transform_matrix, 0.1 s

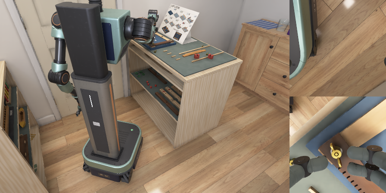R 661 -162 863, 0 0 -100, 99 17 0, 23, tips 0 -21 129, 12 19 131, -12 19 130. L 80 286 368, 0 6 -100, 3 100 6, 126, tips 0 75 145, 12 -74 147, -12 -74 147. Base. Camera -848 -499 1480, 75 20 -62, 26 -97 0
right matrix: -0.168 0.986 -0.004 0.661 0.986 0.168 -0.001 -0.162 0.000 -0.004 -1.000 0.863; gripper: 0.023; thumb: 0.000 -0.021 0.129; index: 0.012 0.019 0.131; middle: -0.012 0.019 0.130
left matrix: -1.000 0.027 -0.005 0.080 0.027 0.998 0.060 0.286 0.006 0.060 -0.998 0.368; gripper: 0.126; thumb: 0.000 0.075 0.145; index: 0.012 -0.074 0.147; middle: -0.012 -0.074 0.147
base: 0.000 0.000 0.000

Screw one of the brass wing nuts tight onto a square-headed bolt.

right matrix: -0.361 0.933 -0.005 0.661 0.933 0.361 -0.002 -0.162 0.000 -0.005 -1.000 0.849; thumb: 0.000 -0.021 0.130
left matrix: -1.000 0.027 -0.004 0.080 0.026 0.998 0.061 0.286 0.006 0.061 -0.998 0.368
